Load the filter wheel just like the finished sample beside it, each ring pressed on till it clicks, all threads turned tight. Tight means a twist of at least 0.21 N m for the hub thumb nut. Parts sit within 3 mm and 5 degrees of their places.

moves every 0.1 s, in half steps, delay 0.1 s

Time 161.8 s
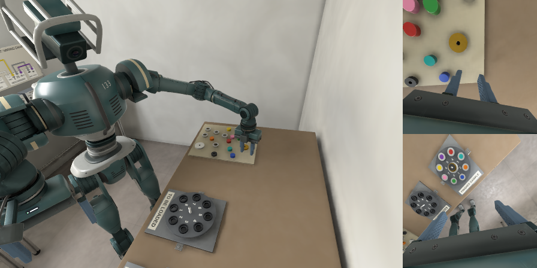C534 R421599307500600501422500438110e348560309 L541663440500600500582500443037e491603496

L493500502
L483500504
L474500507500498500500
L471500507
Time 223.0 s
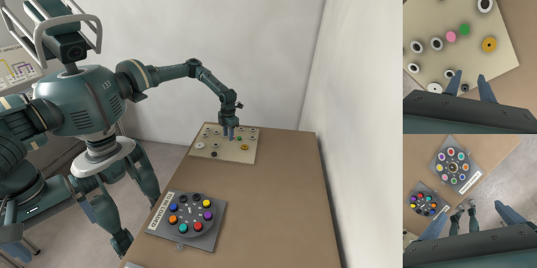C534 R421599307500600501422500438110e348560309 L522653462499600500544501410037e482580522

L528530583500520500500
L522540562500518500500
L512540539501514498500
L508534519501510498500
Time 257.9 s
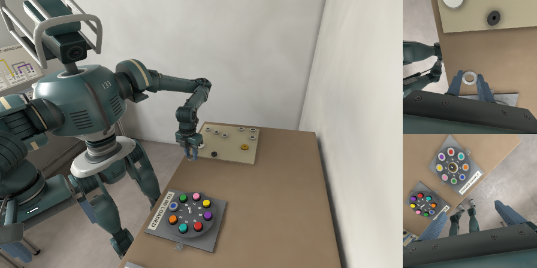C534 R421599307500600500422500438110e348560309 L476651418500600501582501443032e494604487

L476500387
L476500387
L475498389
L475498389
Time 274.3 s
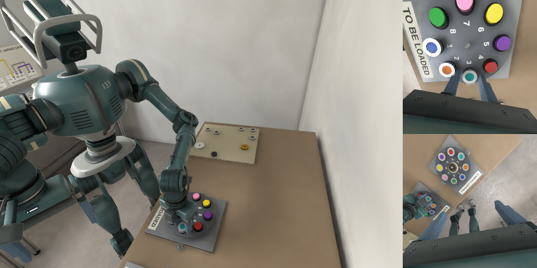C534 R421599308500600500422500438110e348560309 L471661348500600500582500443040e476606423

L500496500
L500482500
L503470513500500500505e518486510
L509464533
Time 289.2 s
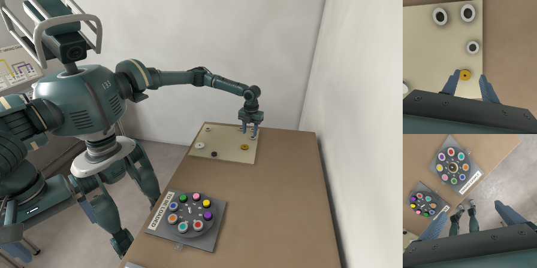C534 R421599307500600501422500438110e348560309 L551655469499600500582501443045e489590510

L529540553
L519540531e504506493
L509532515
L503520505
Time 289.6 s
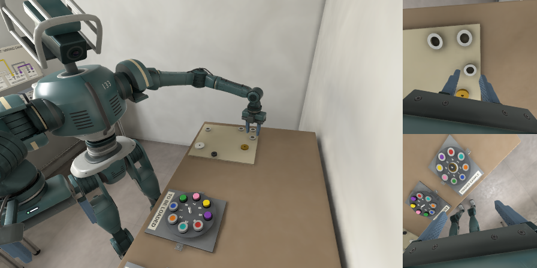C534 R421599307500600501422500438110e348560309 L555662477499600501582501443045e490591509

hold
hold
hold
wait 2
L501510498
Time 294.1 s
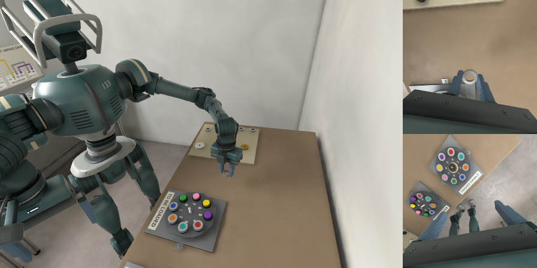C534 R421599307500600500422500438110e348560309 L511651395500600501582501443032e496602467

L446502402
L449504404
L451508408
L458512419
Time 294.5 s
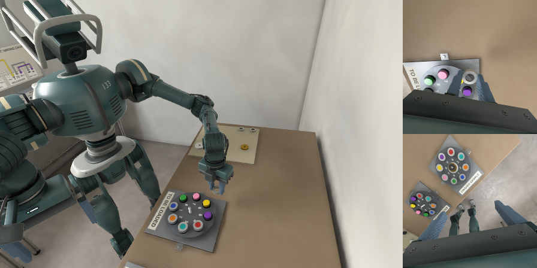C534 R421599307500600500422500438110e348560309 L500652374499600501582501443032e492603448

L465518435
L476520454
L486522473
L495516488
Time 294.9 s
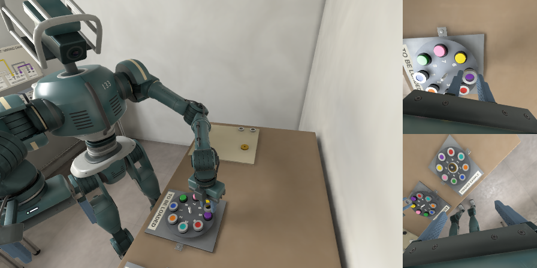C534 R421599307500600500422500438110e348560309 L493655360500600501582501443032e486603434

hold
L500502500
hold
hold
hold
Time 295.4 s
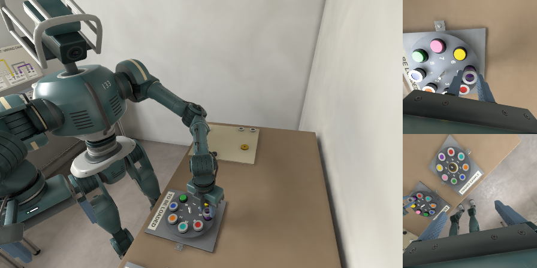C534 R421599307500600501422500438110e348560309 L492657359500600501582500443032e484604433

L500504500
L500510500
L499514502
L500512500
L500512500
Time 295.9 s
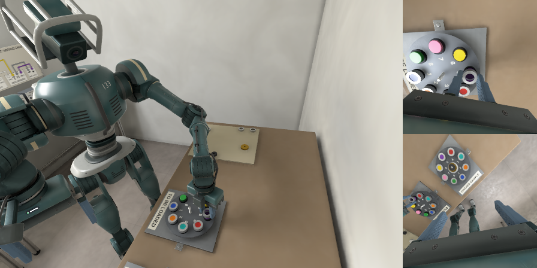C534 R421599307500600501422500438110e348560309 L492660359500600501582501443032e484604433

L500512500
L500512500
L500508500
hold
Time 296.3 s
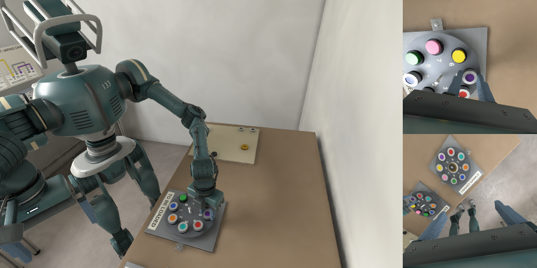C534 R421599308500600500422500438110e348560309 L492662359500600500582500443032e484605433

L500506500
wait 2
L500508500
L500512500
L500518500
L500520500
L500522500
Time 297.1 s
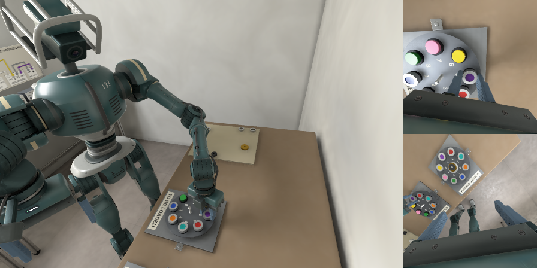C534 R421599308500600500422500438110e348560309 L492662359500600500582500443032e483606433

L500518500
L500512500
L500504500
L500498500
L500494500
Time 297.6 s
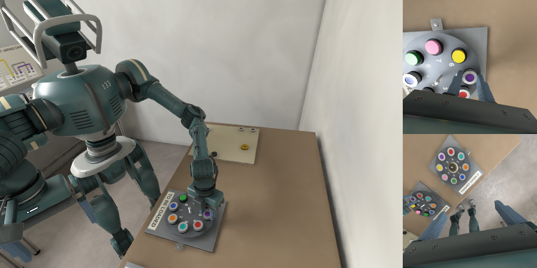C534 R421599308500600500422500438110e348560309 L492662359500600501582500443032e483606433

hold
hold
L500494500500500500510
L500494500500500500508
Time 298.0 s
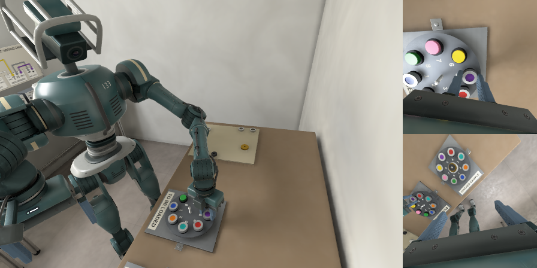C534 R421599307500600501422500438110e348560309 L492662359500600500582500443032e484606433

hold
hold
L500496500
L500482500
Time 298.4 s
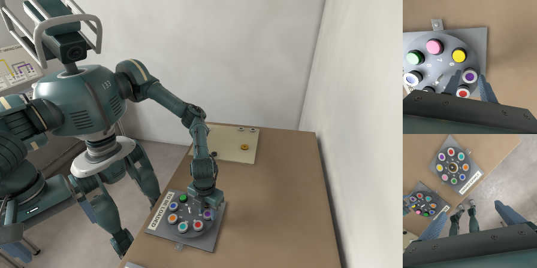C534 R421599307500600501422500438110e348560309 L492661359500600500582500443040e484605433

L500470510500500500505
L500466531
L503470559e534496559
L504478583
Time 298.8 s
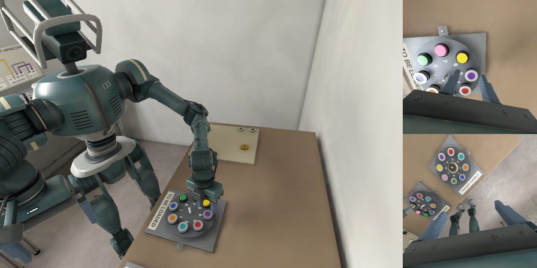C534 R421599307500600501422500438110e348560309 L492655363500600500582500443045e486604436

L503486601
L501492609
L503496613
L503500613
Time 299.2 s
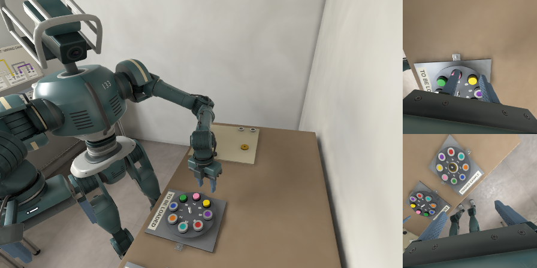C534 R421599307500600501422500438110e348560309 L493652383500600500582500443045e493605455

L503502613
L504502612
L504502612
L503502613
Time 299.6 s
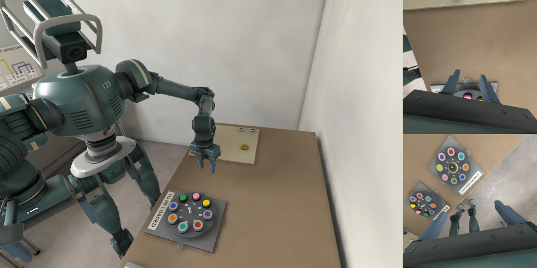C534 R421599307500600501422500438110e348560309 L494652407500600500582500443045e495605479

L503502613
L502500611
L502500611
L504502612
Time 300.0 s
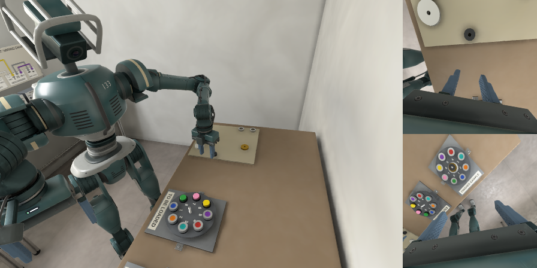C534 R421599307500600501422500438110e348560309 L494652430500600500582500443045e491597502

L503502613
L504500612
L502500611
L502500611
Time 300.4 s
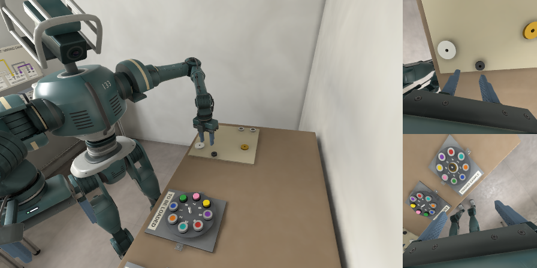C534 R421599307500600501422500438110e348560309 L495652454500600500582500443045e482580523

L504500612
L502500611e436412533
L502504611e436424528
L505506610
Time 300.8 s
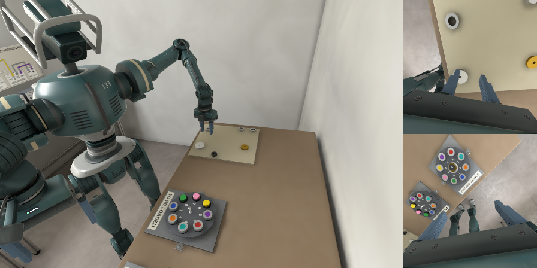C534 R421599307500600501422500438110e348560309 L495652477500600500582500443045e469559533

L505512608
L503522601
L502530582
L503538562
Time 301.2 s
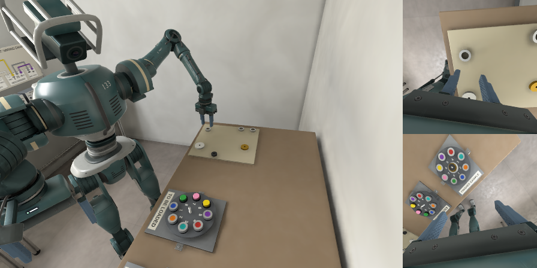C534 R421599307500600501422500438110e348560309 L496655499500600500582500443045e459548536

L501538540
L499532520
L499520507
L500510500
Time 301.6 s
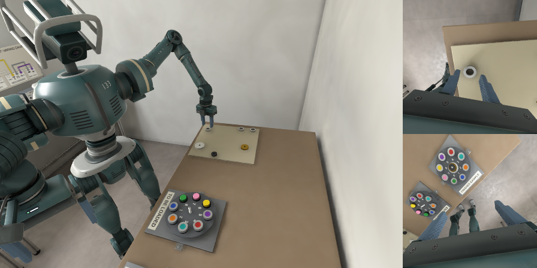C534 R421599307500600501422500438110e348560309 L496662506500600500582501443045e459549536

hold
hold
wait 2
L501510498
L501520498
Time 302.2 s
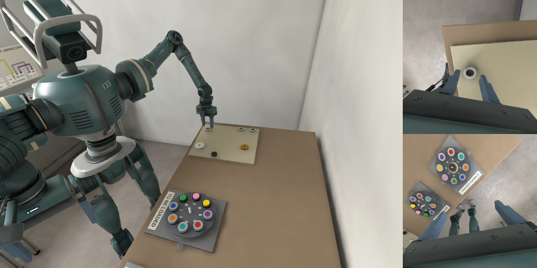C534 R421599307500600501422500438110e348560309 L496663506500600501582501443045e460549536

L500524500
L500522500
L500516500
L500510500
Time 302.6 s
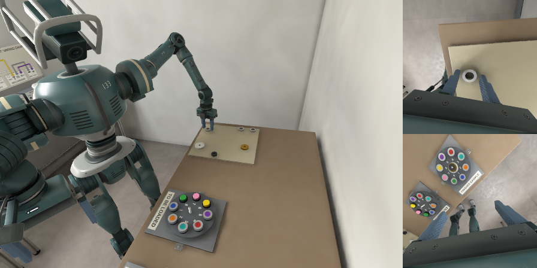C534 R421599307500600501422500438110e348560309 L496668506500600500582501443045e463553535

hold
L500502500
hold
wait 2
L500500500500498500477
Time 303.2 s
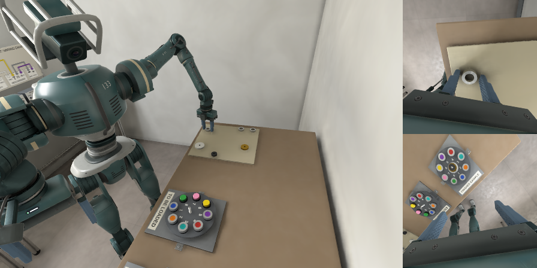C534 R421599307500600501422500438110e348560309 L496669506500600501582501443045e463553535

hold
L500500500500500500500
hold
hold
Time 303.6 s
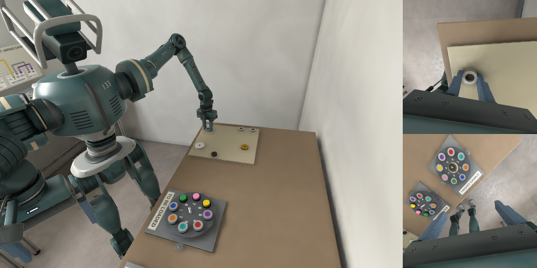C534 R421599307500600501422500438110e348560309 L496669506500600501582501443032e463553535

hold
L500494500
L500482500
L501464496
L499448489
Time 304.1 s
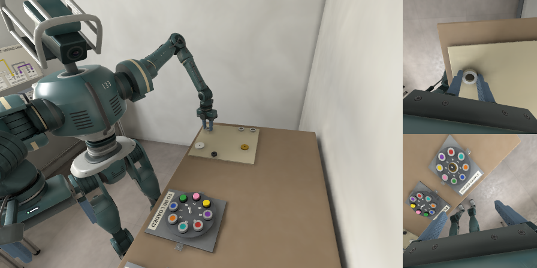C534 R421599307500600501422500438110e348560309 L496666506500600501582501443032e462551535

L497442469500498500500
L497444441e485494506
L497454415500498500500e506514502
L497468397
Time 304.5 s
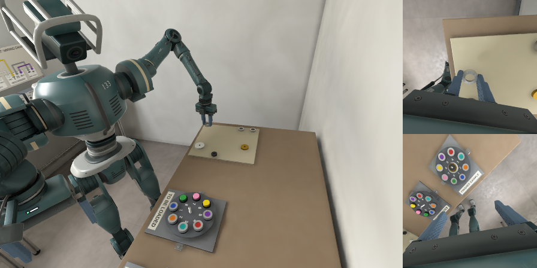C534 R421599307500600501422500438110e348560309 L496656499500600501583500444032e458548536

L496484391499496502500
L495494390
L495498387500498500500
L495500387500498500500
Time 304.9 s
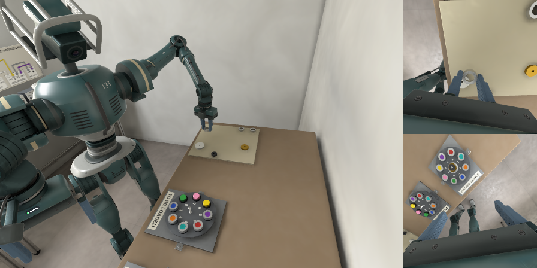C534 R421599307500600500422500438110e348560309 L495651474499600500584501446032e470562533

L497500387
L497500387500496500500
L496498388
L495500387
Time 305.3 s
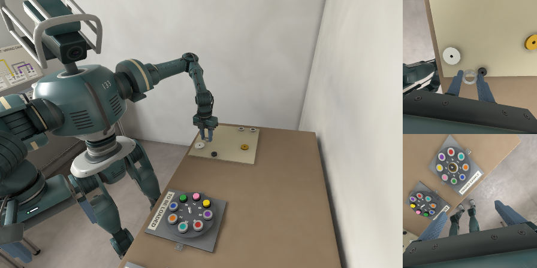C534 R421599307500600500422500438110e348560309 L494652453499600501585501447032e481578525

L496500388498498499500
L497500387e541568394
L496500385500498500500
L495500387500498500500
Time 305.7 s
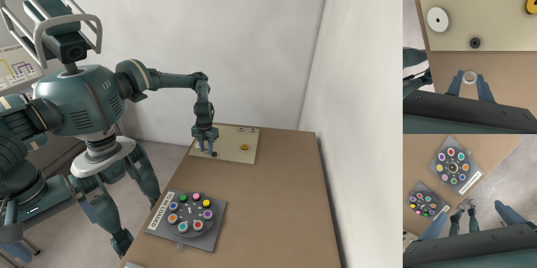C534 R421599307500600500422500438110e348560309 L494652430499600500586501449032e490597505

L495500387500496500500
L496498388
L495500387498498499500
L496502388498498499500
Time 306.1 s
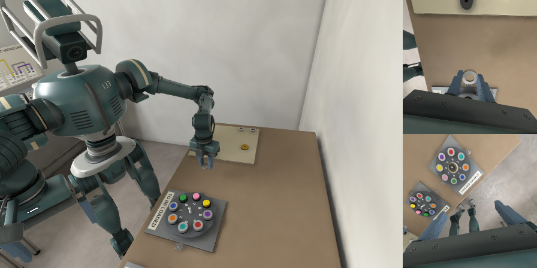C534 R421599307500600500422500438110e348560309 L493651406499600501587502451032e495605480

L496504391498498499500
L495508395498498499500
L497512409498498499500
L498518426498498499500
